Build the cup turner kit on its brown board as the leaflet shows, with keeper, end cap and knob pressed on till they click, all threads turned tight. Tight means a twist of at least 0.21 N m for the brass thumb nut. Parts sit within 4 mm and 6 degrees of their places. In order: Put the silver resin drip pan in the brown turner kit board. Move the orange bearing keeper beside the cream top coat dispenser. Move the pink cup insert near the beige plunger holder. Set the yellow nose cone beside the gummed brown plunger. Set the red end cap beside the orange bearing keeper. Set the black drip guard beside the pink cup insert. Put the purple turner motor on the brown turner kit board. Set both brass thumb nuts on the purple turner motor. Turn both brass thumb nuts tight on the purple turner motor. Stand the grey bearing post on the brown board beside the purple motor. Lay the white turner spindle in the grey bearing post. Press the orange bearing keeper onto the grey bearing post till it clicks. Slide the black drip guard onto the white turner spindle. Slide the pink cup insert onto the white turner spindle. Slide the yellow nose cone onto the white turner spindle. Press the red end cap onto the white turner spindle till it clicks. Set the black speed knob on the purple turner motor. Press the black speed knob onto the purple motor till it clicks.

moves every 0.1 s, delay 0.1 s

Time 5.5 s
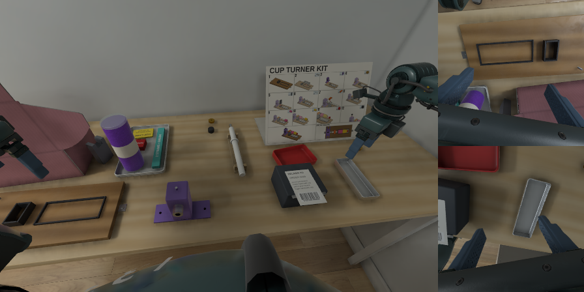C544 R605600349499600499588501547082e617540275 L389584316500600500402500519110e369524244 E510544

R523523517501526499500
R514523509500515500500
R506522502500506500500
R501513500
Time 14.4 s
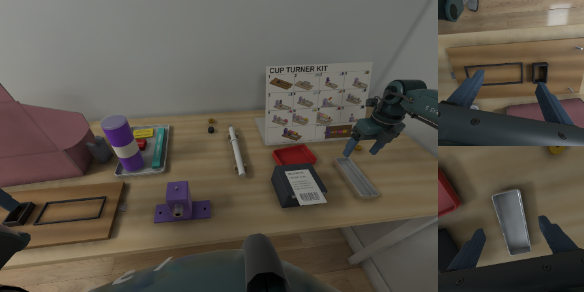C544 R615613357500600500600500509082e609546283 L381593301500600500402500519080e373516230 E510544

R501534492
R501537496
R500531499
R500521500
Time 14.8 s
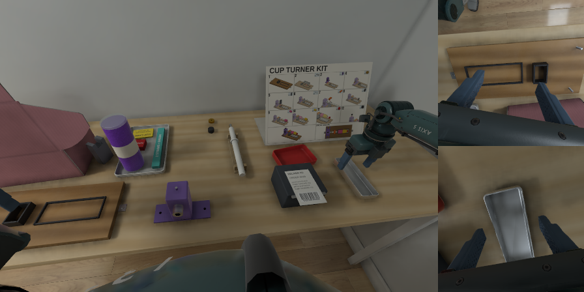C544 R616628354500600500600500509082e609553282 L381593301500600500402500519080e373516230 E510544

R500510501
R500504500
hold
hold
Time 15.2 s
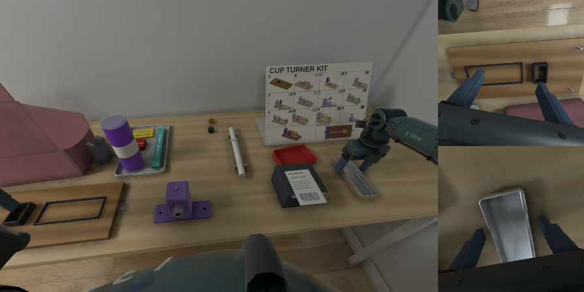C544 R615632354500600500600500509082e607556283 L381593301500600500402500519080e373516230 E510544

R500500500500500500496
hold
R500500500500500500496
hold
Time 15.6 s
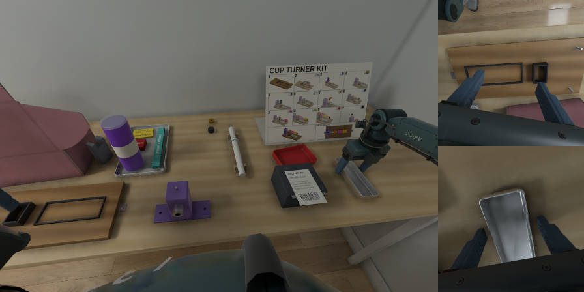C544 R616632354500600500600500509074e607556283 L381593301500600500402500519080e373516230 E510544

R500500500500500500496
hold
R500500500500500500496
hold
